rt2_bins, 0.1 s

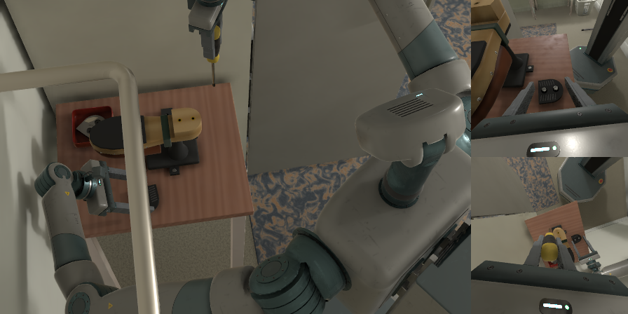R 585 -51 418, 1 -1 -100, -45 89 -1, 31. L 575 205 41, -34 -65 -68, -88 47 0, 80. Base. Camera -95 530 1586, 34 -33 -88, -68 -73 1

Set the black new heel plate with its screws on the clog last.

0 128 128 128 128 128 128 255 128 128 128 128 128 128 95 128 128 128
